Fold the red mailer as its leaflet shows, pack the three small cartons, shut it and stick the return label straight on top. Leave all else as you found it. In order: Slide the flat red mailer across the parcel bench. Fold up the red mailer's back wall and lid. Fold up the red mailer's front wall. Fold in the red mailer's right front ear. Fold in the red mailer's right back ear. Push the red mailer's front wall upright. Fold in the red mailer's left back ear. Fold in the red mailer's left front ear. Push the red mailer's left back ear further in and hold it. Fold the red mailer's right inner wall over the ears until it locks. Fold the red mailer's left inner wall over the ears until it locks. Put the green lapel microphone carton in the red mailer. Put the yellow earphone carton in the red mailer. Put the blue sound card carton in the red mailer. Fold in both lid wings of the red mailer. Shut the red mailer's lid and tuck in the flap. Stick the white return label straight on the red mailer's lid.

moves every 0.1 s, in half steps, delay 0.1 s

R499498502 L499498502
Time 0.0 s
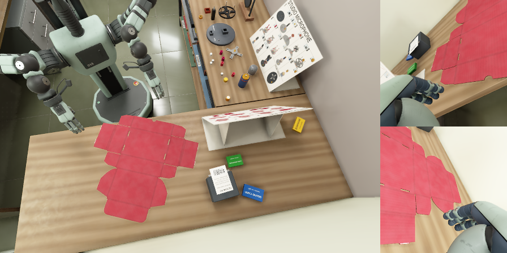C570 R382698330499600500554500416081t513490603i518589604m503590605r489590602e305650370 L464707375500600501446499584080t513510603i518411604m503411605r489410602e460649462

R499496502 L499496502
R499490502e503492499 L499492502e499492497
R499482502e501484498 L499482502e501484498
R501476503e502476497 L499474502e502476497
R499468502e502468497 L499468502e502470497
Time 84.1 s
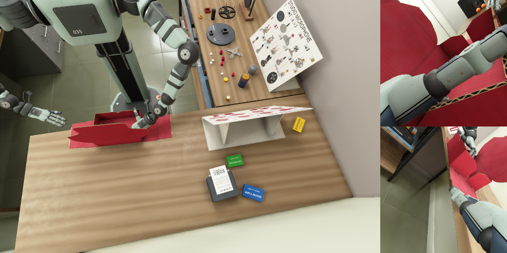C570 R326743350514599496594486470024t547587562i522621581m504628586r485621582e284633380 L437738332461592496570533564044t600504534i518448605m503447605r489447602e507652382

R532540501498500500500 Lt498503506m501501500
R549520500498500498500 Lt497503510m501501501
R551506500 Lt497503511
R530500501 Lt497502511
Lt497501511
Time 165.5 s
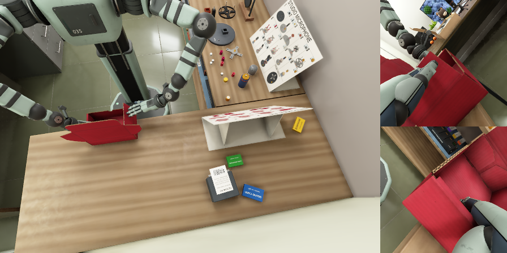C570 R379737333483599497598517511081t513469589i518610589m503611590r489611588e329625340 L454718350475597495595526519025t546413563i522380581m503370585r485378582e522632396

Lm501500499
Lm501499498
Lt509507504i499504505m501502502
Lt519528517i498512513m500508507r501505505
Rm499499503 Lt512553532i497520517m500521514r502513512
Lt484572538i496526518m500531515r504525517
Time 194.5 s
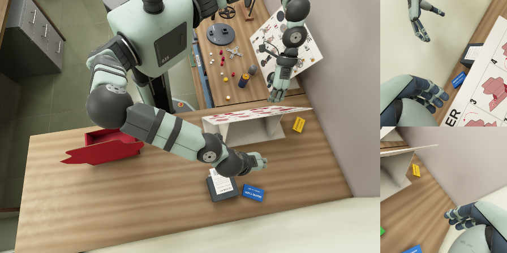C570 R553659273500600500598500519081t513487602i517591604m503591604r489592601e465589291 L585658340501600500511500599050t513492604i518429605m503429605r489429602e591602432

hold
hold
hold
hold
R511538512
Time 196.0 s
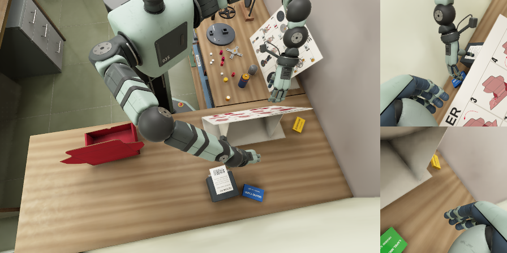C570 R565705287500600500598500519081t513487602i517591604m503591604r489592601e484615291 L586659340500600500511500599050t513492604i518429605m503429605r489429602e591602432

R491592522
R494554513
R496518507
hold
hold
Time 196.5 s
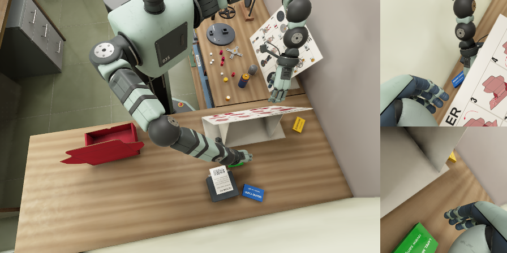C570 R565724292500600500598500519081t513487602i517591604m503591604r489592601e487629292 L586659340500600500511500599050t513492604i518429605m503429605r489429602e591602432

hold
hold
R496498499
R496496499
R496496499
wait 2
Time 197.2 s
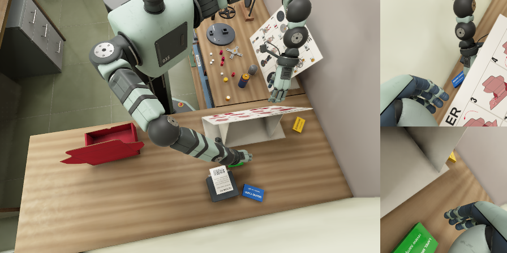C570 R564724291500600500598500519081t513487602i517591604m503591604r489592601e487629292 L586659340500600500511500599050t513492604i518429605m503429605r489429602e591603432

hold
R497526500
R499552501
R499554501
R497538500
R496526499
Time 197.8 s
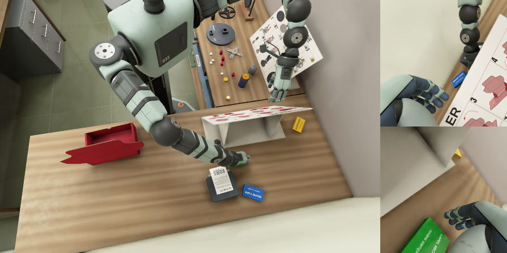C570 R565732291500600500598500519081t513487602i517591604m503591604r489592601e488636294 L586659340500600500511500599050t513492604i518429605m503429605r489429602e591603432

R497516500
hold
R497500503
hold
hold
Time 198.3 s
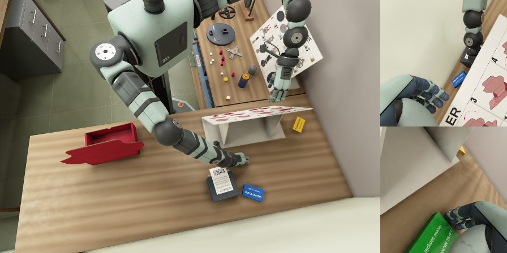C570 R565736291500600500598500519081t513487602i517591604m503591604r489592601e489640295 L586659340500600500511500599050t513492604i518429605m503429605r489429602e591602432

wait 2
Rt500504502i500495502m500496501r500497501
Rt500506502i500494502m500495501r500495501
hold
Rt500504501i500495500m500495500r500495500
Rt500506501i500496500m500495500r500495500
Rt500505500i500496500m500495500r500495500
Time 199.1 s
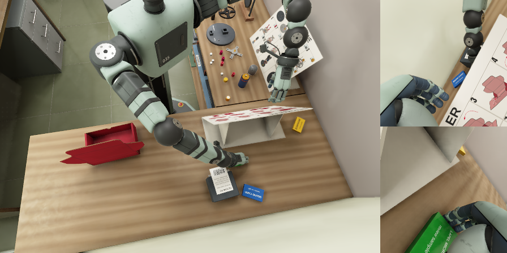C570 R565736291500600500598500519079t513493604i517584606m503586605r489586602e489640295 L586659340500600500511500599050t513492604i518429605m503429605r489429602e591603432

Rt500503500i500495500m500495500r500495500
Rt500498500i501500500m500495500r500495500
Rt500502500i501500500m500501500r500495500
Rt500509501i500499500m500501500
Rt500514502i499494501m500499500r500498500
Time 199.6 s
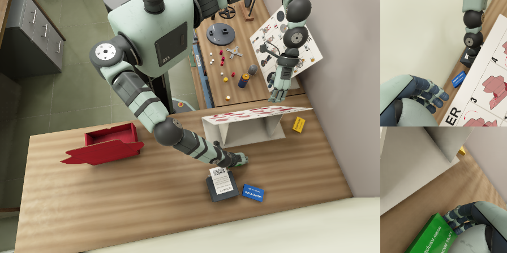C570 R565736291500600500598500519075t513494604i518581605m503580605r489579602e489640295 L586659340500600500511500599050t513492604i518429605m503429605r489429602e591602432

Rt499514501i499493501m500497500
Ri500493501r500497500
Ri500493501m500496500
Rr501496501
hold
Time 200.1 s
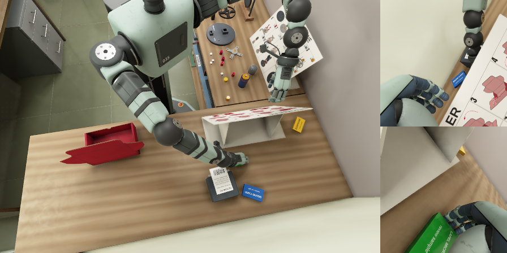C570 R565736291500600500598500519070t513498605i518580605m503581605r489580602e489640295 L586659340500600500511500599050t513492604i518429605m503429605r489429602e591602432

Rm500497500
R497492500
R497484500r500498500
R497470500
R497452500
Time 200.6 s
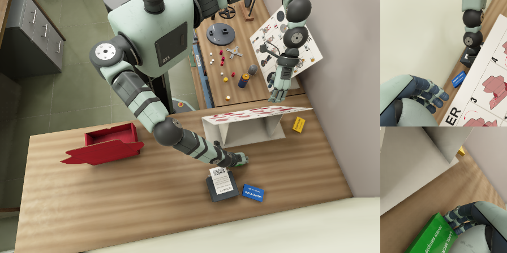C570 R565735291500600500598500519070t513498604i518580606m503580605r489580602e489639295 L586659340500600500511500599050t513492604i518429605m503429605r489429602e591603432

R497432500
R497412497
R491402492500498500500e478430483
R479400484500496500500
R462408474501492501500
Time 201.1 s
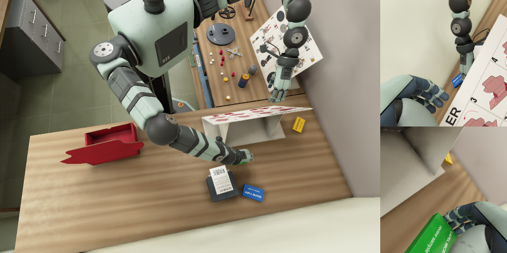C570 R564716290501600500598500520070t513498605i518580606m503580605r489580602e485622290 L586659340500600500511500599050t513492604i518429605m503429605r489429602e591603432

R447420463501488501500
R435430461500486500500
R426438466500484500500
R418442478500482500500
R413446492500480500500
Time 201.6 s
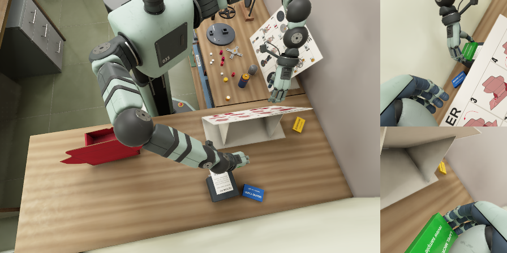C570 R550695281500600500595500531070t513498605i518580606m503580605r489580602e470605285 L586659340500600500511500599050t513492604i518429605m503429605r489429602e591603432

R409452502500480500500e426460493
R406456510501480501500e422464497
R406458512501480501500
R406456512501480501500
R409456512500482500500
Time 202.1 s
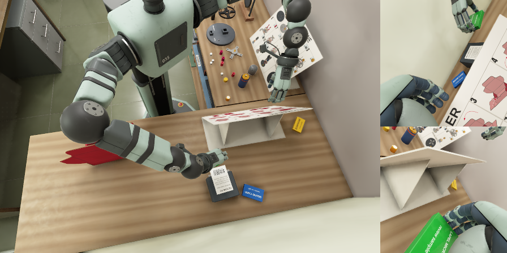C570 R523681282500600500587500550070t513498605i518580606m503580605r489580602e444591286 L585659340500600500511500599050t513492604i518429605m503429605r489429602e591603432

R409456512500482500500
R406456512500480503500
R406456512500480503500
R407458511500480500500
R406456510500480500500
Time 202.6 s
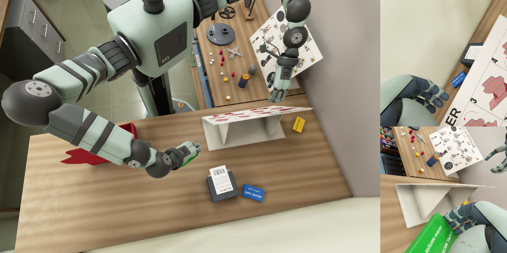C570 R500670285500600500578500563070t513498605i518580606m503580605r489580602e427584292 L585659340500600500511500599050t513492604i518429605m503429605r489429602e591603432

R421462510501484501500e448486534
R448474507500488503500e467492522
R468484503499492501500e485492514
R475488501499494501500
R472488504t501512501
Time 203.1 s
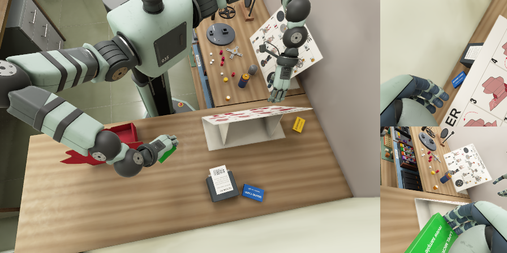C570 R482662286501600500568499573070t513498605i518580606m503580605r489580602e414581300 L585658340500600500511500599050t513492604i518429605m503429605r489429602e591602432

R473488506500494500500e478512504
R473486506500494500500e455558481
R476488503500496500500e458566475
Re481536485
hold
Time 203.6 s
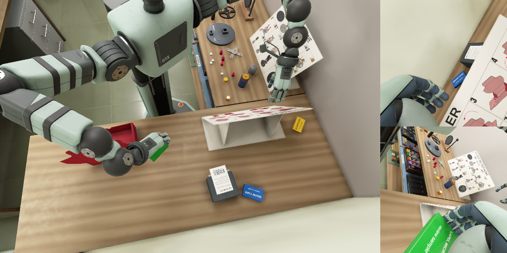C570 R476659287501600500565499576070t514498605i518580606m503580605r489580602e404589299 L585658340500600500511500599050t513492604i518429605m503429605r489429602e591602432

hold
hold
hold
Rt499512501i501494501r500497500
R499500504
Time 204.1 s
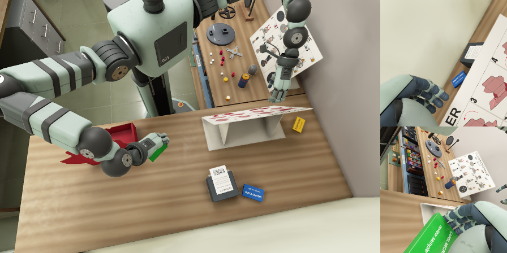C570 R476659287500600500565500576070t514498605i518580606m503580605r489580602e404590298 L586659340500600500511500599050t513492604i518429605m503429605r489429602e591602432

R500500506
hold
hold
hold
hold
B500500494
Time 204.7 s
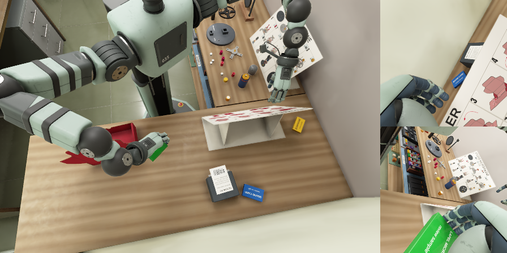C570 R476659287500600500565500576070t514498605i518580606m503580605r489580602e404590298 L585659340500600500511500599050t513492604i518429605m503429605r489429602e591602432

B500500483
B501500470
B501500458
B501501447
B501501439
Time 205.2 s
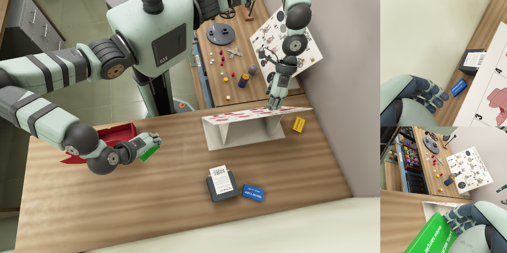C570 R467659287500600500571500571070t514498605i518580606m503580605r489580602e396590304 L580659330500600500520500598050t513492604i518429605m503429605r489429602e594602421

B501500432
B501500427
B501500425
R498498504 B501501424
Rt498512501r501497500 B501501427
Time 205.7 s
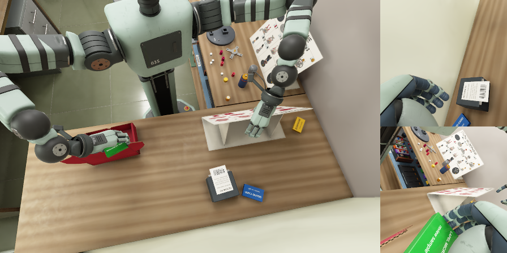C570 R438659292500600500587500550070t514498605i518580606m503580605r489580602e374590326 L559659304500600500544500590050t513492604i518429605m503429605r489429602e596602389

B501500432
B501500440
B501500448
B501500459
B500500471
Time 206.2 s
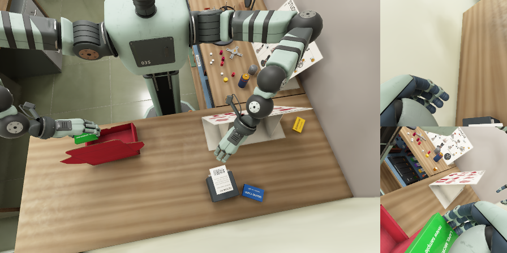C570 R413659302500600500596500527070t513498605i519580606m503580605r490580602e360590352 L534659285500600500565500576050t513492604i518429605m503429605r489429602e590602358

B500501484
hold
hold
Rt500512501i499494500
hold
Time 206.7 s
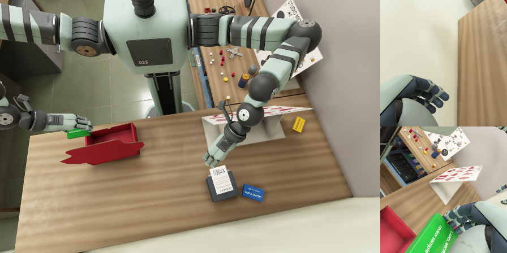C570 R409659306500600500598500522070t513498605i519580606m503580605r490580602e358590358 L527659281500600500569500572050t513492604i518429605m503429605r489429602e587602351

hold
hold
hold
hold
hold
Lt499504500i500495499m500498500
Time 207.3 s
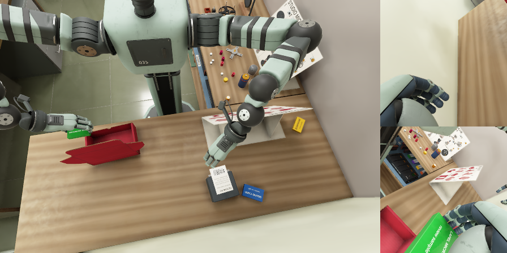C570 R409659306500600500598500522070t513498605i518580605m503580605r490580602e358590358 L528659281500600500569500572050t513492604i518429605m503429605r489429602e587602351

Lt499517499i500482496m500488498r500494500
Rt501512501i500494501r500496501 Lt499529494i499473493m500477495r500483498
Lt499531488i500468486m500469490r500472493
Lt499524487i500477488m500474489r500468487
Rr500498500 Lt500514489i500487491m500484492r500476488
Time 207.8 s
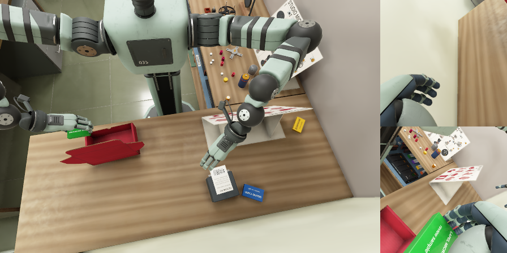C570 R408659306500600500598500522070t514498605i518580605m503580605r489580602e358590358 L527659281500600500569500572080t512522598i518398596m503403599r489408598e587602351

Lt501506494m500491494
Lt501502497r500495496
hold
Le494484501
Le490468505
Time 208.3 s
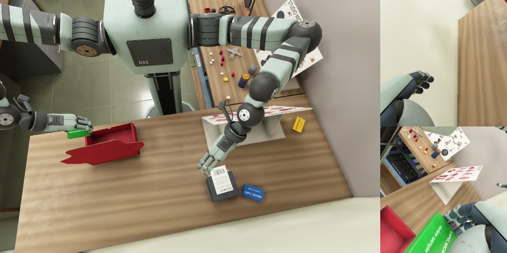C570 R409659306500600500598500522070t514498605i518580605m503580605r489580602e358590358 L527659281500600500569500572080t512531589i518390589m503390591r489389588e587602351

Le485458507
Rt498512501r501497500 Le481454506
Le477454506
Le473454506
Le472454504
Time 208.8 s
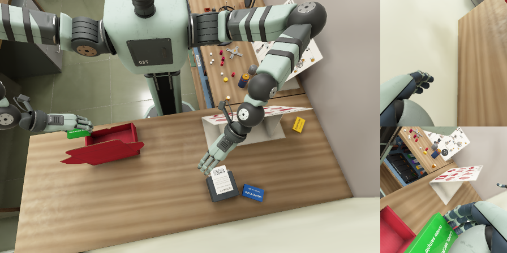C570 R409659306500600500598500522070t513498605i518580605m503580605r490580602e358590358 L527659281500600500569500573080t512531589i518390589m503390591r489389587e582589354

Le468454503
L500500502e462454501
Le458454499
Le454456496
Le452458494
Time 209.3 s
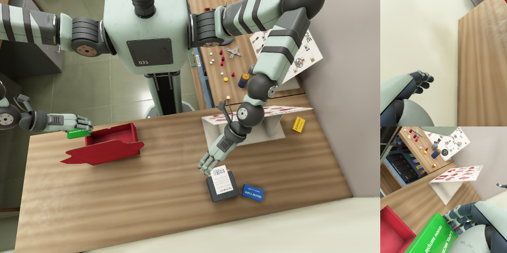C570 R408659306500600500598500522070t513498605i518580605m503580605r490580602e358590358 L527659281500600500569500573080t512531589i518390589m503390591r489389587e574579355

Le449462492
Le445464489
L500500504e441470487
Le439474485
Le437480483
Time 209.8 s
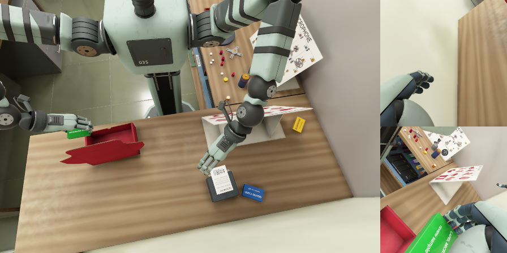C570 R408659306500600500598500522070t513498605i518580605m503580605r490580602e358590358 L527659281500600500569500573080t512531589i518390589m503390591r489389587e560568354

Rt500511501r500497500 Le436484479
Le436488477
Le436494473
Le434500472
L502500502e436506471
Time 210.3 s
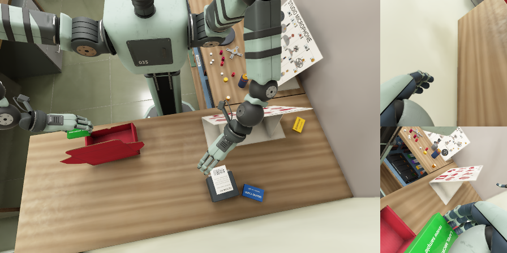C570 R408659306500600500598500522070t514498605i518580605m503580605r489580602e358590358 L527658281500600499569500573080t512531589i518390589m503390591r489389587e542563349

Le436512469
Le438516469
Le441522467
R504508504 L517500507500500500500t500498502i500503502m500502502r500503503e462520473
R507534511 L557498519500498498500t500494505i500506505m500506505r500506505e509510487
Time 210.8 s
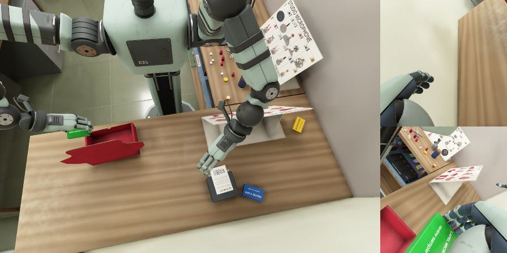C570 R408659306500600500598500522070t514498605i518580605m503580605r489580602e358590358 L528658281500600499569500573080t512531589i518390589m503390591r489389588e525566341

R513554515 L592498530498494498500t500491508i500509508m500509508r500509507e546500500
R515560517 L607496535498492498500t500490508i500510508m500511508r500511508e562498505
R513562517500502500500 L610496533498492498500i500505504m500505504r500505504
R511562515 L604496533498494498500t500495503i500505503m500505503r500505503
R509564515 L602496533498494496500t500499501i500504502m500502501r500503502
